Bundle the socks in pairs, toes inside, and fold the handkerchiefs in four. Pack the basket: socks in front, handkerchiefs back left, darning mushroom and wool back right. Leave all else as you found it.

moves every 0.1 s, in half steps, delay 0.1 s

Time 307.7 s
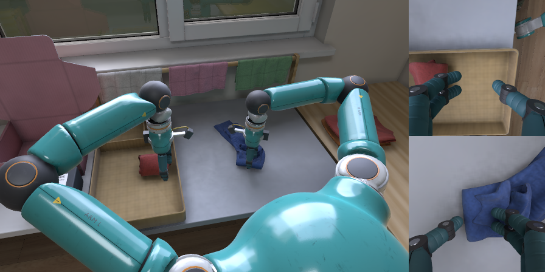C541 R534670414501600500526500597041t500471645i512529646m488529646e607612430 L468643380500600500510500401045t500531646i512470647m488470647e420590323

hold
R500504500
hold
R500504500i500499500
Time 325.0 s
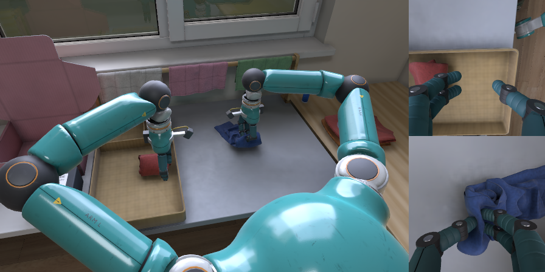C541 R533663436500600500471500596003t500492642i512512645m488512645e607612429 L468643380500600500510500401045t500531646i512470647m488470647e420590323

R486472526500488500500t500523486
R485478530498488498500
R483486532494488497500
R482492535493488495500
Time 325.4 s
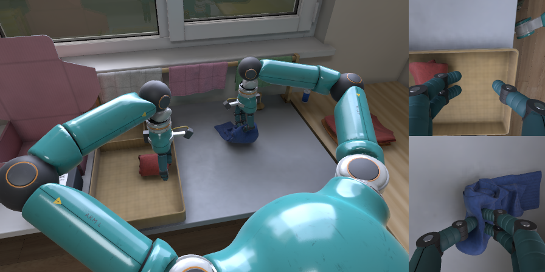C541 R530657442501600499463501593003t500492642i512512645m488512645e602610430 L468643380500600500510500401045t500531646i512470647m488470647e420590323

R480496535493488495500e459494505
R480502535492490497500e459498505
R480508535494492497500
R482514535495492495500
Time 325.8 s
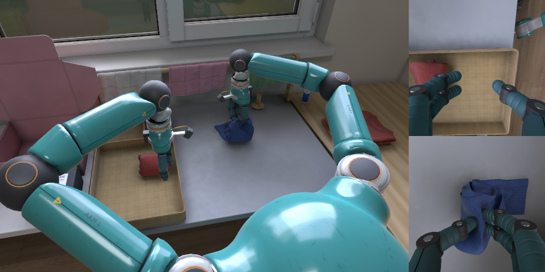C541 R525656449504600493456508589003t500492642i512512645m488512645e594610432 L468643380500600500510500401045t500531646i512470647m488470647e420590323

R482514534492492497500
R483520532494492497500
R483524530496492497500
R485526528496492497500
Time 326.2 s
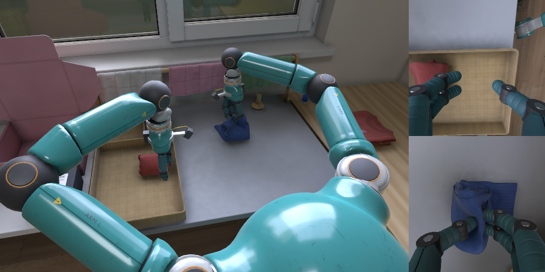C541 R521659456507599489451514586003t500492642i512512645m488512645e585613433 L468643380500600500510500401045t500531646i512470647m488470647e420590323

R486528526496494499500
R488526522496496499500
R491520517498496500500
R495510507
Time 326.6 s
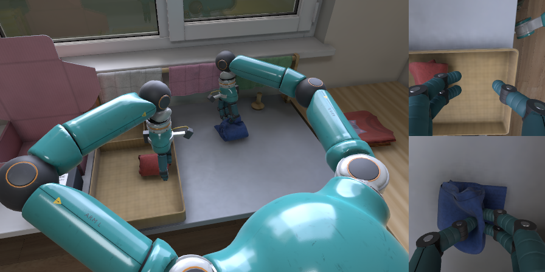C541 R518665462509599485447517583003t500492642i512512645m488512645e577616433 L468643380500600500510500401045t500531646i512470647m488470647e420590323

R498504502
hold
hold
hold
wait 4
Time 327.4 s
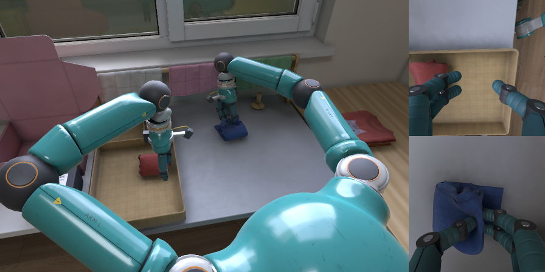C541 R517666463509599486446517583003t500492642i512512645m488512645e576617432 L468643380500600500510500401045t500531646i512470647m488470647e420590323

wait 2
R495506507
R489512514
R487516516
R490514512
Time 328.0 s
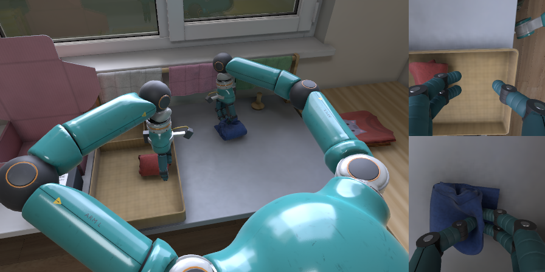C541 R516668465509598485446517583003t500492642i512512645m488512645e573617432 L468643380500600500510500401045t500531646i512470647m488470647e420590323

R495510507
hold
hold
hold
R498500502
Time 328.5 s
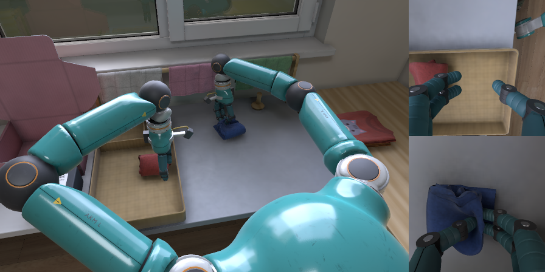C541 R515669466509598485446517582003t500492642i512512645m488512645e571618432 L468643380500600500510500401045t500531646i512470647m488470647e420590323

Rt500519490i500482492m500483492
R500500502t500506498i500493497m500494497
R500498502t500491503i500505501m500505501
Rt500487504i500509502m500509502
